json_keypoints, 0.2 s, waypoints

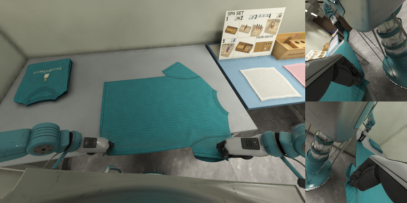R 228 -249 132, -1 0 -100, 20 98 0, 0, tips 14 35 125, 22 48 125, 4 49 125. L 230 203 70, 6 1 -100, -19 98 0, 0, tips 12 -38 125, 22 -51 126, 4 -53 127. Base. Head 3 56. Camera 119 4 613, 56 3 -83, 5 -100 0
{"right": {"points": [229.0, -249.0, 252.3, 225.9, -258.7, 132.3, 230.0, -239.1, 132.3], "thumb": [13.9, 35.4, 124.8], "index": [21.7, 48.1, 125.0], "middle": [3.7, 49.2, 125.4]}, "left": {"points": [222.5, 201.7, 190.2, 227.9, 213.1, 70.4, 231.8, 193.4, 70.4], "thumb": [12.2, -38.2, 125.5], "index": [21.7, -50.6, 125.6], "middle": [4.4, -53.2, 126.7]}, "base": [0.0, 0.0, 0.000], "head": [0.055, 0.978]}

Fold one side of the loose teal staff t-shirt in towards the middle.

{"right": {"points": [245.7, -245.0, 268.3, 241.7, -254.8, 148.3, 245.6, -235.2, 148.3], "thumb": [19.4, 74.0, 105.8], "index": [17.2, 23.2, 111.3], "middle": [5.3, 36.4, 117.6]}, "left": {"points": [234.0, 204.2, 196.3, 235.3, 214.3, 76.3, 239.1, 194.7, 76.4], "thumb": [19.9, -79.0, 104.6], "index": [18.3, -26.9, 113.1], "middle": [4.9, -38.5, 118.3]}, "head": [0.057, 0.977]}
